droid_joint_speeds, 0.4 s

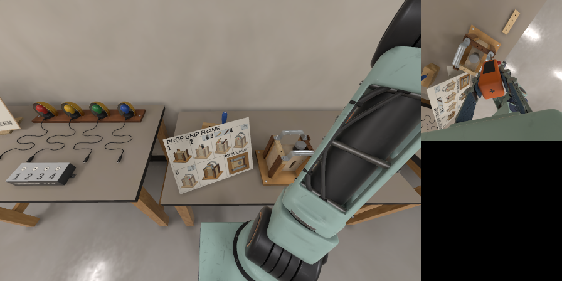R joints 31 23 -20 83 8 82 -8, 372 -340 1125, -7 10 -99, -69 -72 -2, 41. Torso joints 369. Base. Head 0 50. Camera -3 135 1501, 64 0 -77, 0 -100 0

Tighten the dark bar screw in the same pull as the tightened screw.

[0.00, 0.01, 0.00, 0.04, 0.00, -0.05, -0.01, 0.77, 0.000, 0.000, 0.000, 0.000, 0.00, 0.00]
